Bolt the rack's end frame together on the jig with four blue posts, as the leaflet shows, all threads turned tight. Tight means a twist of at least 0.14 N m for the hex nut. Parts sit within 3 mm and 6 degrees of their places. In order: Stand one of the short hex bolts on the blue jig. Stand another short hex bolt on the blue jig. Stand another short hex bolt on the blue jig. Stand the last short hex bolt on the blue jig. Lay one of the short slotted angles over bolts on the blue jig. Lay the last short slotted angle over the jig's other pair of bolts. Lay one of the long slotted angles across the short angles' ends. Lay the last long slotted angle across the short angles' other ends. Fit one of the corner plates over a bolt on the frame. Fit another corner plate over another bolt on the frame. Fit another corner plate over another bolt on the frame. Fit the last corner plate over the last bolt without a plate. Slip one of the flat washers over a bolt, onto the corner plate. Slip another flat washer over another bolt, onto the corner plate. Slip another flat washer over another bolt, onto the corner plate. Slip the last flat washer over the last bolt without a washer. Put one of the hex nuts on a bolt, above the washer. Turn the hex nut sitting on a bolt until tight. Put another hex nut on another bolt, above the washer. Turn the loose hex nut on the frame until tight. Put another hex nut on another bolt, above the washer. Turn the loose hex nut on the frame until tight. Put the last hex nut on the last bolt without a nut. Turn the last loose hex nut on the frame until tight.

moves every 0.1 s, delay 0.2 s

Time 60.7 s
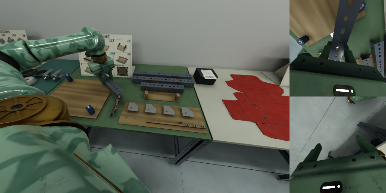C546 R620567193500600499427500568110e583506131 L444590361500600500576500565040e389537314 E542546

L441498503500518501500
L441498503500518501500e489505478
L441498503500517501500e491508481
L442499504500517501500e493509484
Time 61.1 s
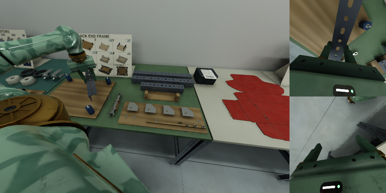C546 R619566193500600499427500568110e583505131 L420589363500600500591500541039e381536301 E542546

L442499504500516501500
L441499504500515501500
L441498504500514501500
L442498504501513501500
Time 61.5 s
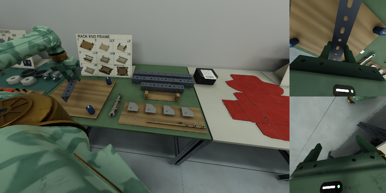C546 R620567193500600499427500568110e583506131 L396590365501600500599500517039e379541295 E542546

L442498504501512501500e503511508
L444500504500511501500
L450502504500509501500
L467507503500505501500
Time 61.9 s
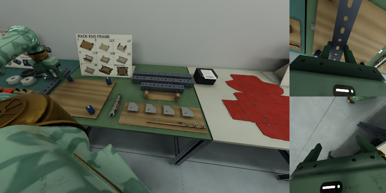C546 R620567193500600499427500568110e583506131 L371589367501600500600499497039e379544295 E542546

L483511502501503502500
L494508501
L499502501500500501500
hold
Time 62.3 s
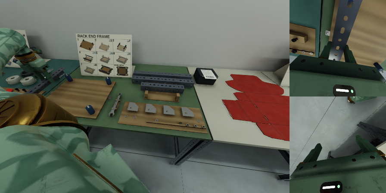C546 R620567193500600499427500568110e583506131 L356593368501600500599499488039e381546301 E542546

hold
hold
hold
hold
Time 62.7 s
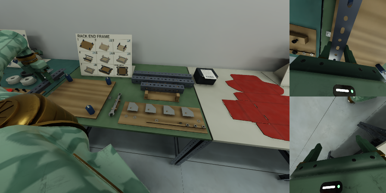C546 R620567193500600499427500568110e583506131 L355594369500600500599500488039e381546301 E542546

hold
L500503500
L501507500500501500500
L502510500
L502510500500501500500
L502508500
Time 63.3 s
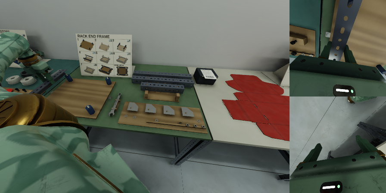C546 R620567193500600499427500568110e583506131 L356596369500600500599500487039e381547301 E542546

L502506500
L501503499
hold
hold
